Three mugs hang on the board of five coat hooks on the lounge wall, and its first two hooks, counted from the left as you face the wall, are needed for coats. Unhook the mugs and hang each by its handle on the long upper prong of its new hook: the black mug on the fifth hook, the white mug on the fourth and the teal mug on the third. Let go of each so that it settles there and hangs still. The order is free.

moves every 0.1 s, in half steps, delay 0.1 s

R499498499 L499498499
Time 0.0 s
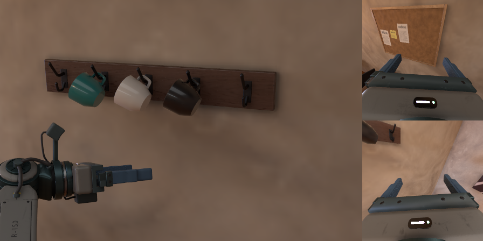C516 R479586455592507538539471413110e445613351 L217577541495507600600505504110e157635465

R501500501504498501500
R501500507511496506500
R506502514520492511500
R508504523530488516500
R508506528537486520500
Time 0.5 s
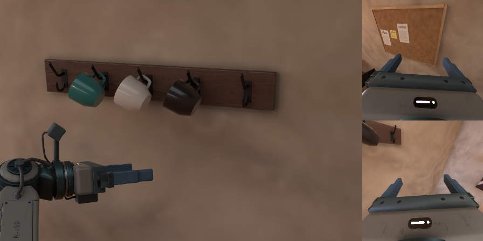C516 R479586456591508541542478412110e447616352 L217577541495507600600505504110e157635465

R508508534540484523500
R508506534541484524500
R507506535541482524500
R504504535542482525500
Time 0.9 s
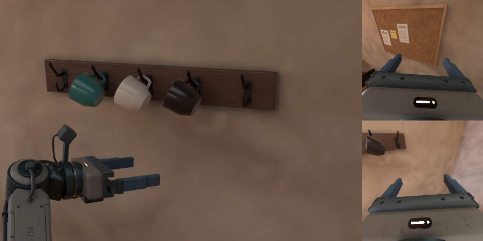C516 R481588461586509550550502414110e453624355 L217577541495507600600505504110e157635465

R504504538542484525500
R504504538542484525500
R504502538542484525500
R501502538542484528500
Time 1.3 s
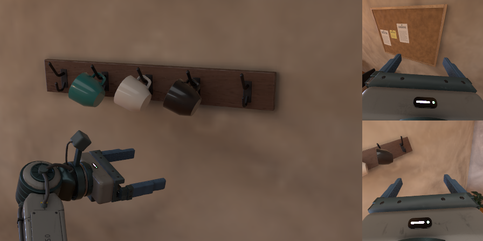C516 R482589467580507560556528422110e459634362 L217577541495507600600505504110e157635465

R503500540542484528500
R504498541542484528500 L500498497
R504496541541484527500
R504494541541484527500e533572572
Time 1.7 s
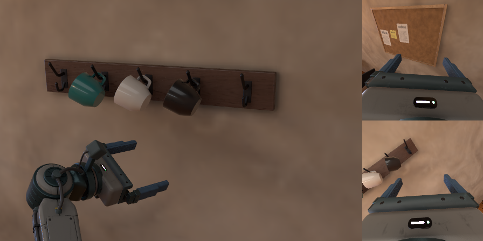C516 R483589474574505568556552436110e464643370 L217577541495507600600505504110e157635465

R504494541540486528500e527562566 Le500500500
R504494541541486530500e523558565
R506492542541486530500e518550561
R503492542541484530500
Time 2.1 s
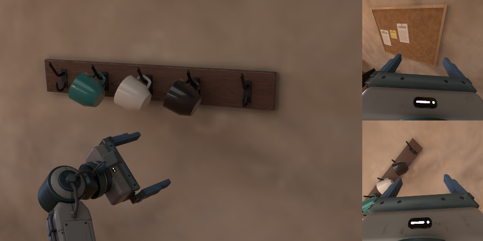C516 R484588480568500574550573454110e468652380 L217577541495507600600505504110e157635465

R501490544541484530500
R500490542540484531500
R500490542540486531500
R499490544538486533500
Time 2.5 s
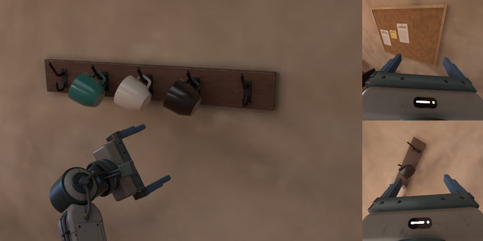C516 R484587487562494579540588475110e470660390 L217577540495507600600505504110e157635465

R499490544538486533500
R499490544538484533500
R500488542538486533500
R501488544538486533500
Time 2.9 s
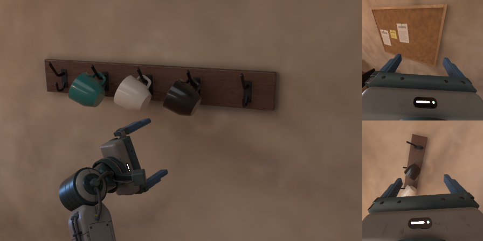C516 R485586495557488581525597497110e471667402 L217577541495507600600505504110e157635465

R503486545540486531500
R506486551540486531500
R509486554538484530500
R511486557537484531500
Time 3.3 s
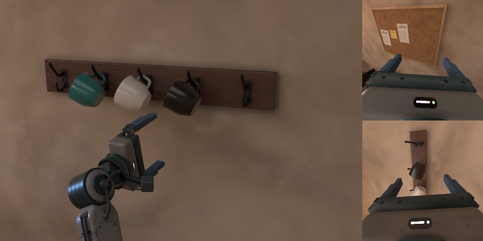C516 R485584502553480582508598519110e470674415 L217577541495507600600505504110e157635465

R514486559540484531500
R513488561540486531500
R513488564538486530500
R510490561533488527500
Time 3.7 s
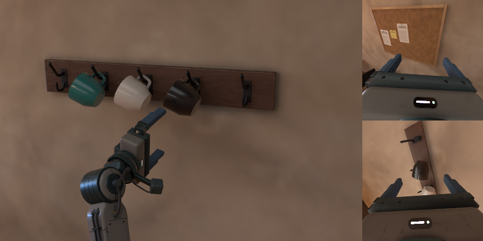C516 R488583512550472582489592538110e466679429 L217577541495507600600505504110e157635465

R509492551527490521500
R503496534517492514500
R501496516
R500496503
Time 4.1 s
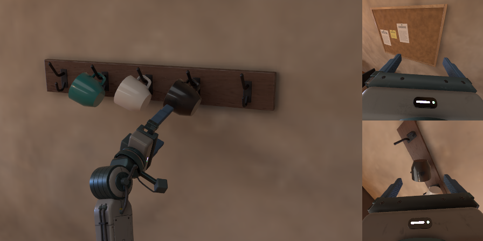C516 R489582520549467580477584549110e463682438 L217578541495507600600505504110e157635465

hold
hold
hold
hold
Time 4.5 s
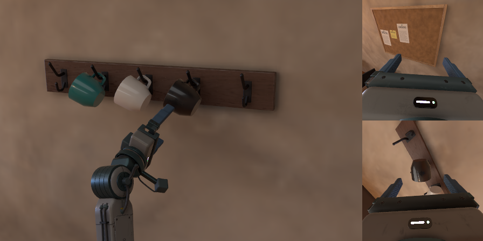C516 R489582520549466580476583550110e463682439 L217577540495507600600505504110e157635465

R499498499
hold
R499496493
R499494493
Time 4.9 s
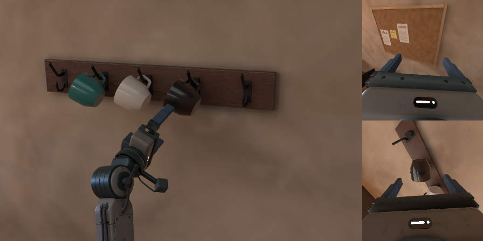C516 R489582521549466580476584549110e463682439 L217577541495507600600505504110e157635465

hold
hold
hold
R500496500
R507490513501500501500
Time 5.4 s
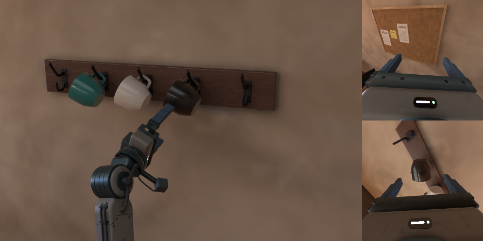C516 R489582520549466580476584549110e463682439 L217577541495507600600505504110e157635465

R514478528
R524466549
R530456566
R535454578
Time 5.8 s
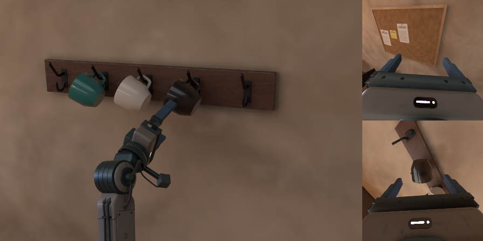C516 R492579525549466580475583550110e459680449 L217577540495507600600505504110e157635465

R538456581
R538462572
R534468559
R530474547
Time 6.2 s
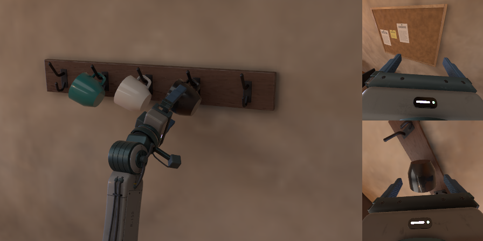C516 R498572538549467580475583550110e454673463 L217578541495507600600505504110e157635465

R524478535
R517486523
hold
hold
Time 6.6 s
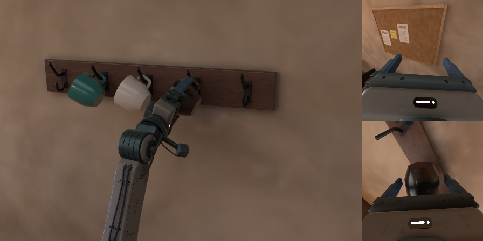C516 R501569543549466580475583550110e452669467 L217577541495507600600505504110e157635465

R501496499503500500460
R500496497503500500460
R500498497500500500460
R500498497500500500500
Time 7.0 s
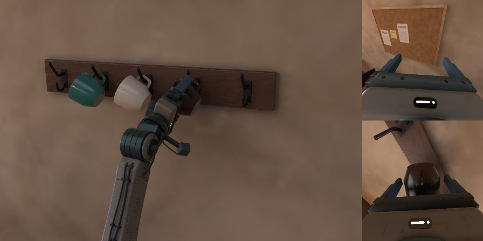C516 R502569544549466580475583551110e452669468 L217577541495507600600505504110e157635465

hold
R499498496500500500460
R500500497500500500460
R500498497500500500490
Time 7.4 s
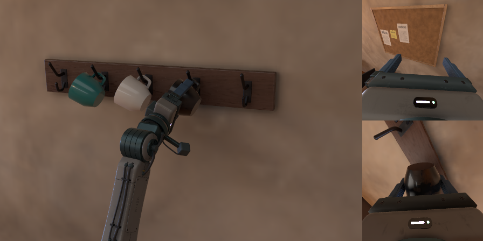C516 R502569544549466580476583550082e452669468 L217577541495507600600505504110e157635465

R500498497500500500490
R500498497500500500490 L500498497
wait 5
R496490499
R492480497
R487464490
R484452479
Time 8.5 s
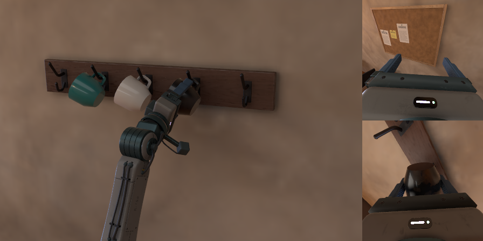C516 R501568544549466580475583550082e451668469 L217577541495507600600505504110e157635465

R480444466
R480440455
R482438451
R487438448
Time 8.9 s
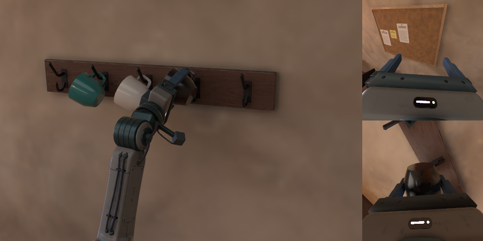C516 R498559539549466580475583550082e452662469 L217577541495507600600505504110e157635465

R504442448
R524450448
R559466446
R592478442
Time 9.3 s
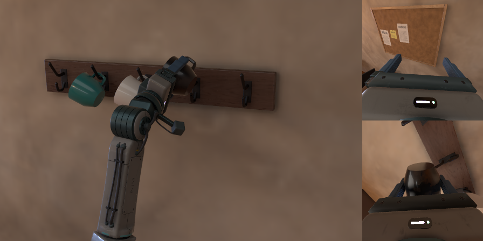C516 R501552532549466580475583550082e454656467 L217578541495507600600505504110e157635465

R616490441
R627496441
R620504450
R606510465
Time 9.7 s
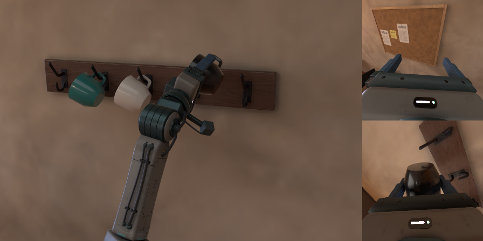C516 R519551523549466580475583550082e460651458 L217577541495507600600505504110e157635465

R575518484
R548524503
R523520508
hold
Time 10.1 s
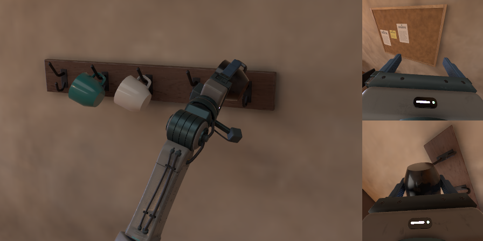C516 R529555522549466580475583550082e462650455 L217577541495507600600505504110e157635465

hold
hold
hold
hold
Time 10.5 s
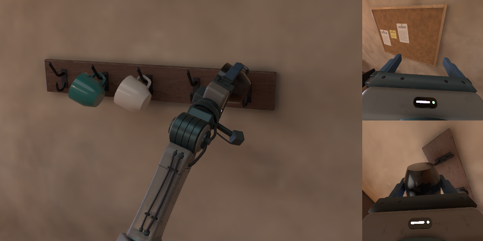C516 R530556523549466580475583550082e462651454 L217577541495507600600505504110e157635465

hold
hold
hold
R496494499
hold
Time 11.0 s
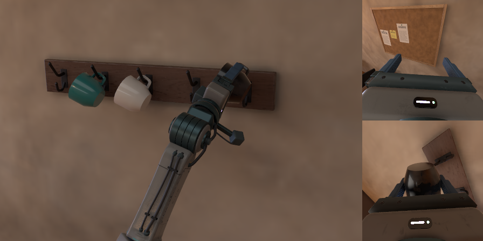C516 R530556523549466580475583550082e462651454 L217577541495507600600505504110e157635465

hold
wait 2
R500506506
R501518513
R506528523
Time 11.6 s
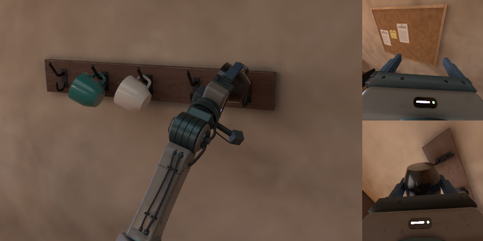C516 R530556523549466580475583550082e461651455 L217577541495507600600505504110e157635465

R507534527
R508536528
R510536527
R510532521
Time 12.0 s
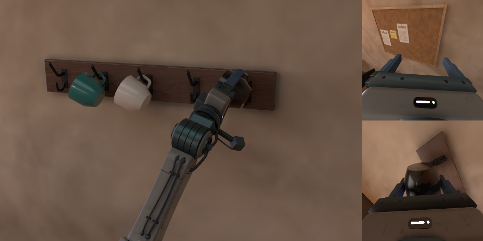C516 R531562528549466580475583550082e461655455 L217577541495507600600505504110e157635465

R508528514
R507526507
R506522503
R504514499
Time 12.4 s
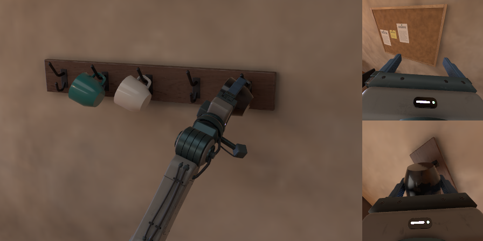C516 R533567531549466580475583550082e461658455 L217577541495507600600505504110e157635465

hold
hold
hold
hold
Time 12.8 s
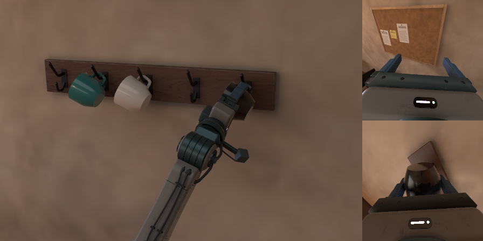C516 R534569531549466580475583550082e461659455 L217577541495507600600505504110e157635465

hold
hold
hold
R497494494
hold
hold
R497496494500500500528
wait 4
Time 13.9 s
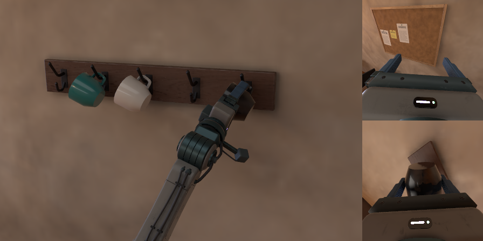C516 R534568531549466580475583550109e461658454 L217577541495507600600505504110e157635465

hold
hold
hold
hold
hold
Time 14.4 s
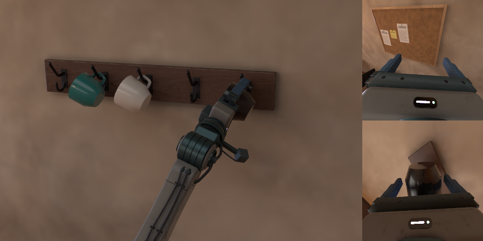C516 R534569531549466580475583550110e461658454 L217577541495507600600505504110e157635465

R499498499
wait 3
R489504480
R476514459
R462524431501500499500
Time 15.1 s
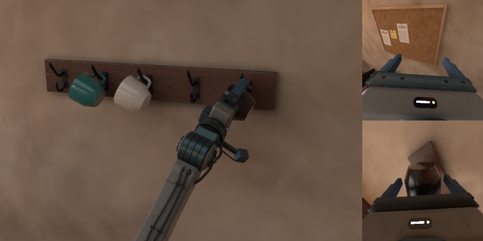C516 R533569530549466580475583550110e462660453 L217577541495507600600505504110e157635465

R449532412
R432536407
R412536418
R388530453500496497500
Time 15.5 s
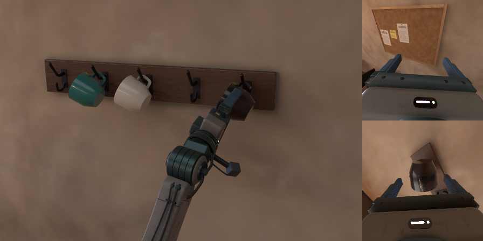C516 R526574518550465580476583551110e467671436 L217577541495507600600505504110e157635465

R368520493500492494500
R356512528501490493500
R352506550501488493500
R353504559503490494500
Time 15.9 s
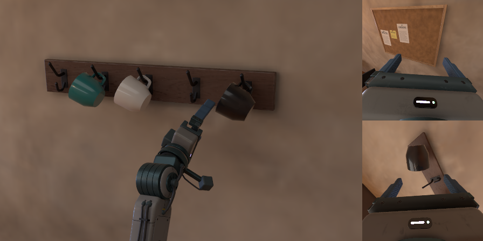C516 R506578516546464581476583551110e466678432 L217577540495507600600505504110e157635465

R354500558503490494500
R357498555504490493500
R359498554504490493500
R360498552503490494500
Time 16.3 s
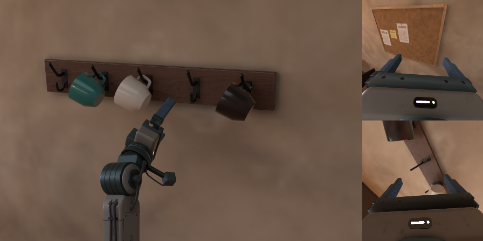C516 R484579526541461583476583550110e459684447 L217577541495507600600505504110e157635465

R366498552503490494500
R388498544501492496500
R415498534501494496500
R448498518
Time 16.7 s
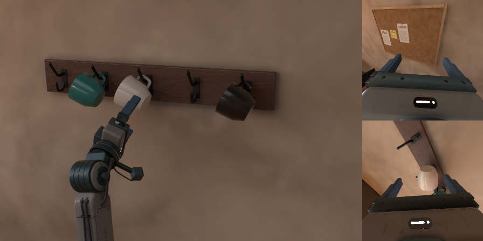C516 R465579534536459584476583550110e449688463 L217578541495507600600505504110e157635465

hold
hold
hold
hold
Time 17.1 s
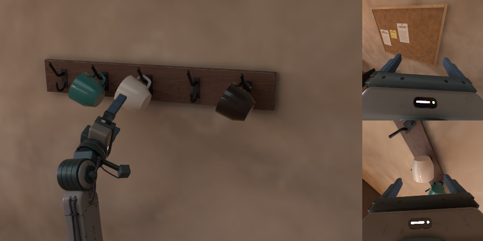C516 R460579536534459584477583550110e446688466 L217577541495507600600505504110e157635465

hold
hold
hold
hold
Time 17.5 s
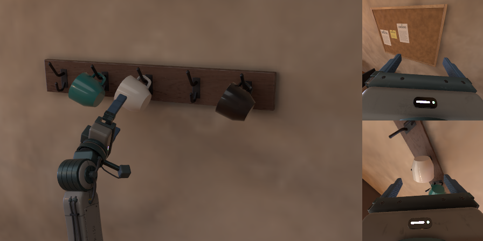C516 R460579536534459584477583550110e446688466 L217578541495507600600505504110e157635465

hold
R503498494
hold
hold
hold
